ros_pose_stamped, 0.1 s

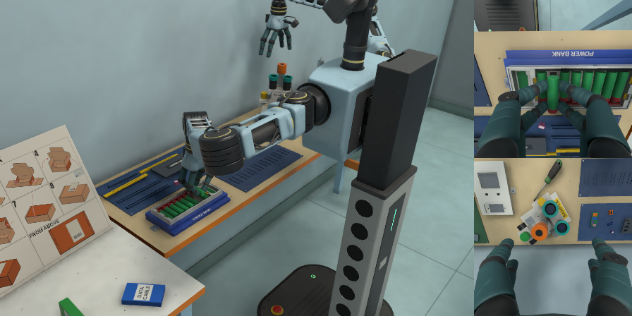R 511 -255 317, 0 0 -100, 0 100 0, 112, tips 19 -66 131, 19 66 131, -19 66 131, -19 -66 131. L 329 350 60, 0 0 -100, 1 100 0, 12, tips 18 14 130, 19 -14 131, -19 -14 130, -19 14 130. Base. Camera -564 1216 901, 56 -66 -51, -75 -66 3
right_pose: {position: {x: 0.5109, y: -0.2554, z: 0.3173}, orientation: {x: 0.000, y: -1.000, z: -0.001, w: 0.000}}
right_gripper: {position: 0.1117}
right_thumb: {thumb_x: 0.0186, thumb_y: -0.0659, thumb_z: 0.1311}
right_index: {index_x: 0.0186, index_y: 0.0657, index_z: 0.1312}
right_middle: {middle_x: -0.0186, middle_y: 0.0657, middle_z: 0.1312}
right_ring: {ring_x: -0.0186, ring_y: -0.0657, ring_z: 0.1312}
left_pose: {position: {x: 0.3287, y: 0.3503, z: 0.0598}, orientation: {x: 0.005, y: 1.000, z: -0.002, w: 0.001}}
left_gripper: {position: 0.0119}
left_thumb: {thumb_x: 0.0183, thumb_y: 0.0143, thumb_z: 0.1302}
left_index: {index_x: 0.0186, index_y: -0.0139, index_z: 0.1306}
left_middle: {middle_x: -0.0186, middle_y: -0.0142, middle_z: 0.1304}
left_ring: {ring_x: -0.0186, ring_y: 0.0140, ring_z: 0.1304}
base: {forward: 0.0000, left: 0.0000, turn_left: 0.000}

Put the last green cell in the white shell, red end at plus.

right_pose: {position: {x: 0.5108, y: -0.2556, z: 0.3172}, orientation: {x: 0.000, y: -1.000, z: -0.002, w: 0.001}}
left_pose: {position: {x: 0.3286, y: 0.3517, z: 0.0536}, orientation: {x: -0.002, y: 1.000, z: 0.001, w: 0.001}}
left_gripper: {position: 0.0000}
left_thumb: {thumb_x: 0.0183, thumb_y: 0.0074, thumb_z: 0.1276}
left_index: {index_x: 0.0186, index_y: -0.0025, index_z: 0.1261}
left_middle: {middle_x: -0.0186, middle_y: -0.0026, middle_z: 0.1259}
left_ring: {ring_x: -0.0186, ring_y: 0.0021, ring_z: 0.1257}
base: {forward: 0.0001, left: 0.0001, turn_left: 0.000}
